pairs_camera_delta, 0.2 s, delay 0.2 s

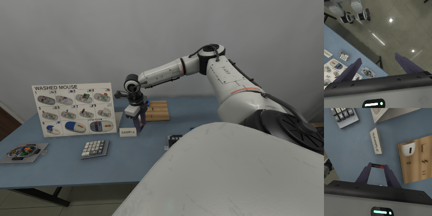R -115 99 599, 0 76 65, 34 -62 71, 48. L -550 140 34, 0 77 64, -61 51 -61, 128. Base. Head -52 40. Camera 549, 0 -77 -64

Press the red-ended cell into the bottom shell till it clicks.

R: position x=-12 y=+16 z=-20 rotation rx=-0.7 ry=+2.0 rz=+2.0 grip=-8 | L: position x=+0 y=+0 z=+0 | base forward=+0 left=+0 turn_left=+0.0
